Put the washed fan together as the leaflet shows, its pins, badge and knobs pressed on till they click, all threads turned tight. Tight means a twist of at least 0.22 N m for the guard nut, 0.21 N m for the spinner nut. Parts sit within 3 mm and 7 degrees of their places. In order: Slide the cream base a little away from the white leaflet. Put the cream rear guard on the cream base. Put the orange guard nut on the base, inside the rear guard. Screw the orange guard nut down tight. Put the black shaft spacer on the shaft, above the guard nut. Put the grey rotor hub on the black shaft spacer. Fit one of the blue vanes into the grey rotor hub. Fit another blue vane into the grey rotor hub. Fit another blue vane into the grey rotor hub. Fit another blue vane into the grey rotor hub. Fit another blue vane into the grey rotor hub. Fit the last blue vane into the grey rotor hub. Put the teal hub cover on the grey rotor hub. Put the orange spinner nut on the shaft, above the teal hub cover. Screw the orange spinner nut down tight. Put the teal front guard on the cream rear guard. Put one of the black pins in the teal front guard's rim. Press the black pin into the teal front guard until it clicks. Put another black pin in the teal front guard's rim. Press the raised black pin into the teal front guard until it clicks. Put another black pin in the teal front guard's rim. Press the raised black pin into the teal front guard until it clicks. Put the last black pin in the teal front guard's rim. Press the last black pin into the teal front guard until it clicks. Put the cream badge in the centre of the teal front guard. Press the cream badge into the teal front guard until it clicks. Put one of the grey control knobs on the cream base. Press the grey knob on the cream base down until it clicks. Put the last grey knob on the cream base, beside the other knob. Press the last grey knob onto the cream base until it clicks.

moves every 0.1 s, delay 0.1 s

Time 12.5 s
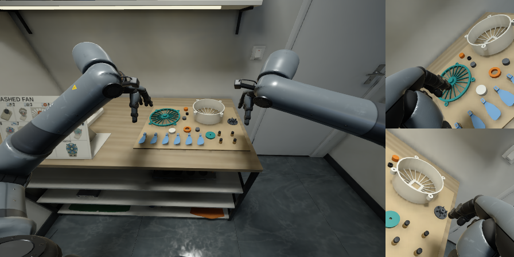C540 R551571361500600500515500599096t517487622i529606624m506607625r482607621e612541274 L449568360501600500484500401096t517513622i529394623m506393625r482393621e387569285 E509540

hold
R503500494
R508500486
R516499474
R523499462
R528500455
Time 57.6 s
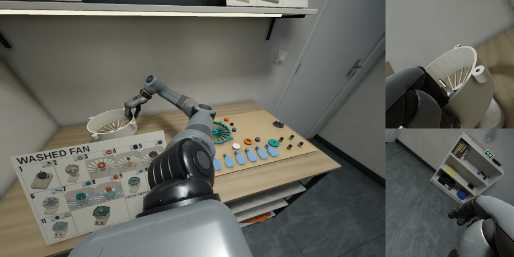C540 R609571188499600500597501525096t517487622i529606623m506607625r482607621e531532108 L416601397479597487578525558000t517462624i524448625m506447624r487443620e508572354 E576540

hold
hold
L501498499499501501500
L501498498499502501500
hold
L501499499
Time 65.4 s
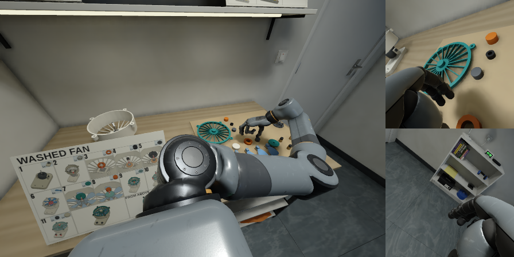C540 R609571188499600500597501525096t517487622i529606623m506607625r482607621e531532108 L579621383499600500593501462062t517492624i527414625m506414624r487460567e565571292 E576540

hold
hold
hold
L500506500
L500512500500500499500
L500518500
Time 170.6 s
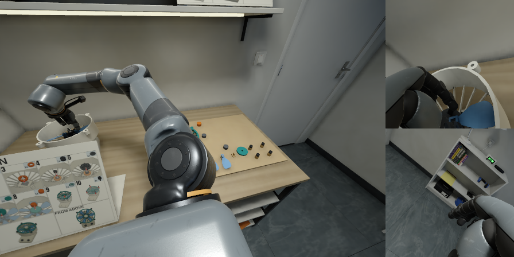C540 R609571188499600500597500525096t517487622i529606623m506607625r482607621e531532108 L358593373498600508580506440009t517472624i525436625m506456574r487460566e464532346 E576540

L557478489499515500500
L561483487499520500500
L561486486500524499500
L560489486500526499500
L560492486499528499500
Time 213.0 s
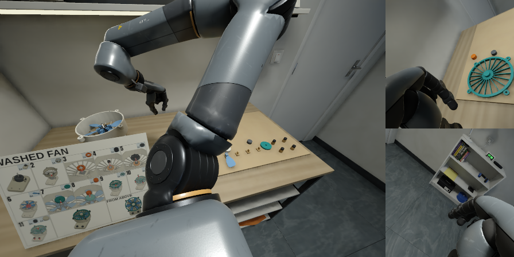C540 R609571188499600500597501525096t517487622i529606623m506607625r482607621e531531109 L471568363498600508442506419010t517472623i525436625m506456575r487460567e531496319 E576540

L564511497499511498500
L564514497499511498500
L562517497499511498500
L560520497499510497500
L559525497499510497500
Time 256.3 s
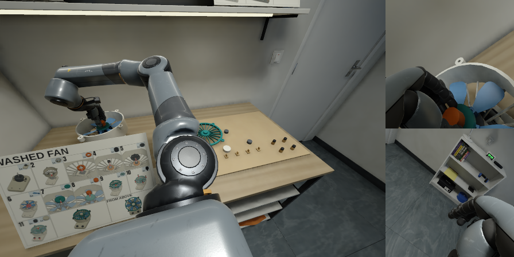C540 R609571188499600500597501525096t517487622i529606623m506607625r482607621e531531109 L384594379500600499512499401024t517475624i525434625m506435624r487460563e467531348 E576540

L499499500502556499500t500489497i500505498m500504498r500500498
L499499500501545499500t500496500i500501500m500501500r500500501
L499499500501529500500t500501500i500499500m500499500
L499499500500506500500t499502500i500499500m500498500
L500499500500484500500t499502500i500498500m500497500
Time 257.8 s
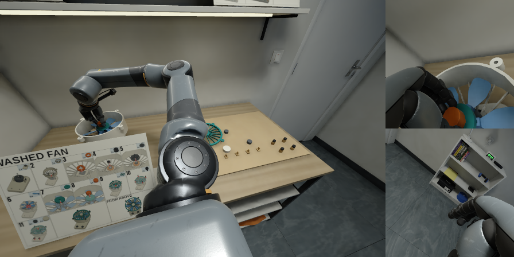C540 R609571188499600500597501525096t517487622i529606623m506607625r482607621e531531108 L384594378500600501587501451027t516477624i525433625m506434625r487460567e489535355 E576540

Lt501495499i500501500m500501500
Lt501488498i500503499m500501499r500500498
L500500500500500500500t502483497i500506498m500503498r500500497
Lm500504498
Lt502484496i499507498m500505498r500500497
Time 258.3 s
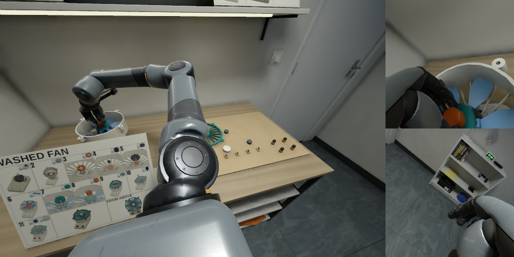C540 R609571188499600500597501525096t517487622i529606623m506607625r482607621e531531108 L384595378500600501587501452024t516475624i525434624m506435624r487460564e489535355 E576540

L499499501500501500500r500500497
L500499501500510500500r500500497
L500499501500521499500r500500497
L499499501500536499500
L499499501500550500500r500499497
L500499500501557500500
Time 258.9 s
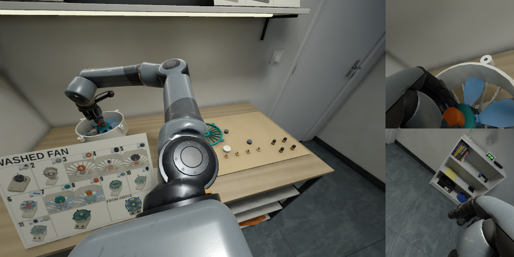C540 R609571188499600500597501525096t517487622i529606623m506607625r482607621e531531109 L384595378500600500562499422024t517475623i525434624m506435624r487460560e478532352 E576540

L500499500502558499500
L500499501501558499500r500499499
L500498500501557499500t501487498i500506499m500503499r500499499
L500498500501546499500t500495499i500502499m500501499
L500499500501531500500t499500500i500500499m500499500r500501501
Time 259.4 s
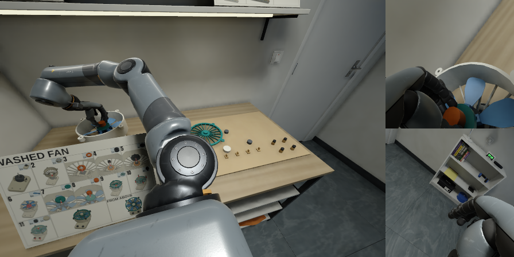C540 R609571188499600500597501525096t517487622i529606623m506607625r482607621e531531109 L384595378501600500464500407024t517475624i525433625m506435624r487458557e452533339 E576540

L500499500500508500500t499502500i500499500m500499500r500501501
L500499500500486500500t499502500i500499500m500498500
L501499500500465500500t500502499i500498500m500497500
L501499500499451500500t500503500i500498500m500497500
L501500500499444500500i500498500
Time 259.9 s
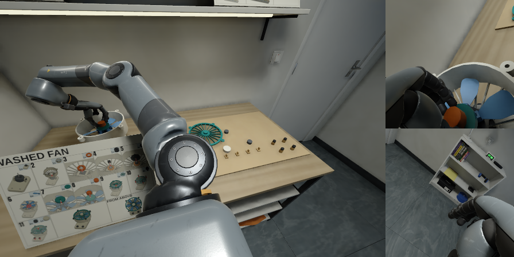C540 R609571188499600500597501525096t517487622i529606623m506607625r482607621e531531109 L384595379501600500481500402030t517478623i526431624m506433624r487459558e461531345 E576540

L500500501499443500500t500501500m500497500r500500501
L500500500499443500500t500499500i500499500r500501504
L500501500499445500500t500496500i500501500m500501501r500501509e548509515
L500500500499455501500t500494500i500504500m500504501
L499500500499469501500t500494500
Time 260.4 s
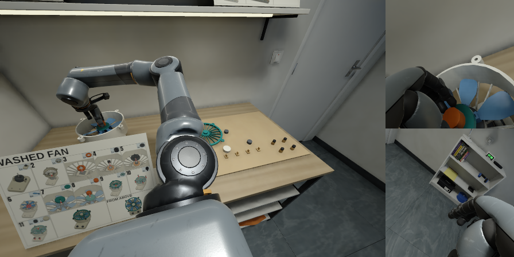C540 R609571188499600500597501525096t517487622i529606623m506607625r482607621e531531109 L384594378501600501575500434031t517478624i526430624m506430625r487460564e486534354 E576540

L500500501499493501500t500499500i500504500m500506500
L500500501499515500500t501499499i500499500m500501499
L500501501500536500500t501493499i500501500m500503499r500500499
L500501501501550500500t501487497i500504499m500504498r500500497
L499499500501557500500t501483496i499506498m500506497
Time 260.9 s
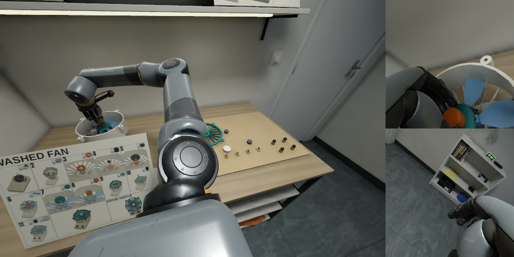C540 R609571188499600500597501525096t517487622i529606623m506607625r482607621e531531108 L384595379500600500562500421026t517476624i525433624m506434625r487460567e479532352 E576540

L498499500501558500500r500500497
L498499500501558499500t500484496i500505499m500507498r500500497
L499498500501557499500t499488498i500503500m500505499
L498498500502547500500t499495499i500501500m500502500r500500501
L498499500501532500500t500501500i500500499m500500499
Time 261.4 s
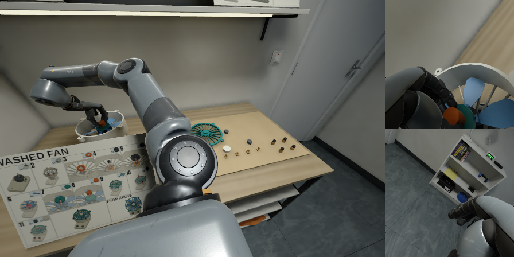C540 R609571188499600500597501525096t517487622i529606623m506607625r482607621e531531109 L384595378501600499463499407024t518475624i525434624m506435625r487460562e452533339 E576540

L499499501500508500500i500500499m500499499
L499499501500485500500t499502500i500499500m500498500
L500499501500465500500t499502500i500498500m500497500
L501500501500451500500
L501500500499445500500
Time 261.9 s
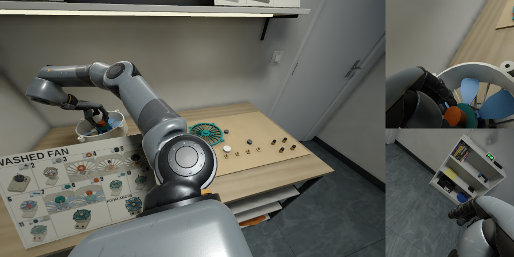C540 R609571188499600500597501525096t517487622i529606623m506607625r482607621e531531109 L384595379501600500481500402030t518478624i525432624m506432624r487460564e461531345 E576540

L500500500499443500500
L500500500499443500500m500498500r500500501e553506520
L500500500499444500500t499496500i500500501m500502501r500500503
L500501500499454501500t499493500i500503501m500504501
L500500501499469501500m500505500
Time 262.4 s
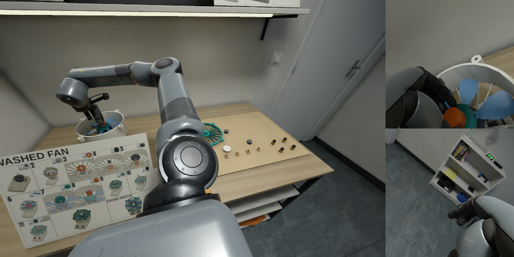C540 R609571188499600500597501525096t517487622i529606623m506607625r482607621e531531108 L384594378501600501575500434030t517477624i526431625m506431625r487460566e486534354 E576540

L499500501499493501500t500499500i499505500m500506500
L499500502499515500500t501497499i500502499m500502499
L500500501500535499500t502491498i500503499m500503499r500500499
L500500500500550500500t501484497i500505499m500504498r500500497
L500500500501557500500t501482495i499507498m500506497
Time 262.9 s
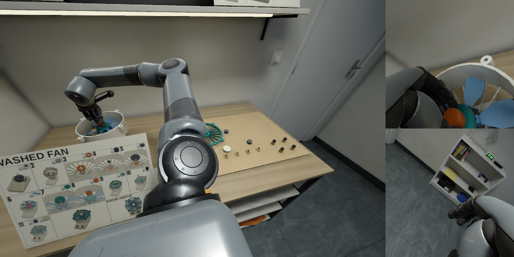C540 R609571188499600500597501525096t517487622i529606623m506607625r482607621e531531108 L384595378501600500562499422025t517476624i525434625m506435625r487460566e478532352 E576540

L500499501501558500500r500500497
L499499501501558499500r500500497
L499499500501557499500t500487497i500505499m500504499
L499498500501546499500t500495499i500502500m500501500r500500501
L499499500501532500500t500501500i500499500m500499500
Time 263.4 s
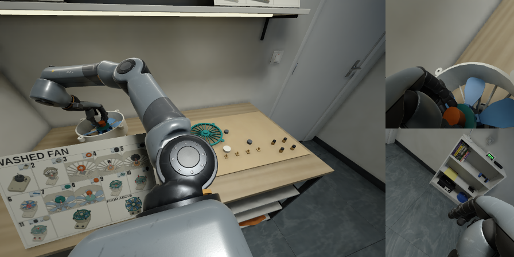C540 R609571188499600500597501525096t517487622i529606623m506607625r482607621e531531109 L384595379501600499464500407024t517475624i525434625m506436624r487460562e452533339 E576540

L500499500501509500500i500499500m500499500
L500499500500485500500t499502500i500499500m500498500
L501499501499465500500t500502500i500498500m500497500
L501499501499451500500t500504500i500497500m500496500
L501500500499444500500
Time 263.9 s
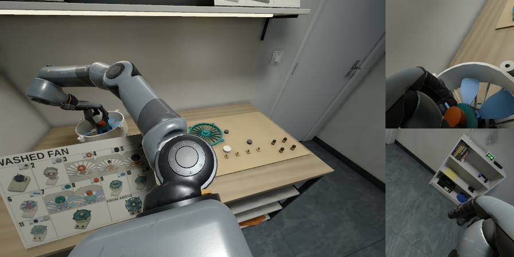C540 R609571188499600500597501525096t517487622i529606623m506607625r482607621e531531109 L384595379501600500481500402030t517479624i526431625m506433625r487460564e461531345 E576540

L500500500499443500500
L500500500499443500500t500499500i500499500m500498500r500500501
L500501500499444500500t500496500i500503500m500502500r500500503e549509515
L500500500499454501500t500493500i499506500m500505500
L500500500499468501500
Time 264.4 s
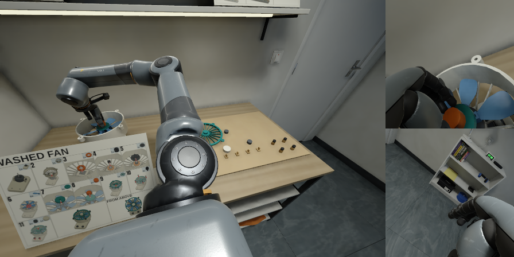C540 R609571188499600500597501525096t517487622i529606623m506607625r482607621e531531109 L384594378501600501575500433031t517478624i526431625m506431625r487460565e486533354 E576540

L500500501499483501500t500499500i499506500m500505500
L499501501499494500500t500497499i500502499m500501499
Lt501490498i500504498m500503498r500500498
L500500500t502484496i500506498m500505498r500500497
L500499500500502500500t502483496m500505498
